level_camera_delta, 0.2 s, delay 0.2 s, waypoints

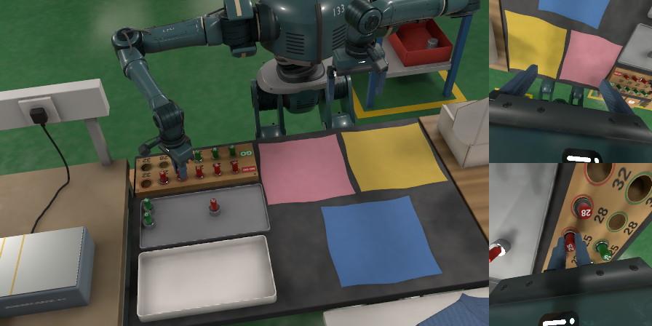R -262 1043 994, -1 100 1, -66 -1 75, 16. L 215 783 984, 0 100 0, -99 0 -15, 110. Base. Camera 1097, -5 72 70, 100 7 0

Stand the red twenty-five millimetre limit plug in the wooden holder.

R501505500500502500494 L500500500 B500500499
